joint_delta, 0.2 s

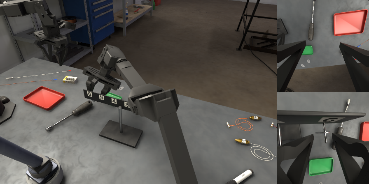R joints 56 44 43 25 94 46, 296 30 131, -36 22 -91, -14 95 28, 36. L joints 48 -2 87 2 95 43, 288 206 251, -3 -2 -100, 9 100 -2, 66. Camera -114 -396 602, 69 38 -61, 50 -87 3

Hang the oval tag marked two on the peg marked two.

R507496516494488499500
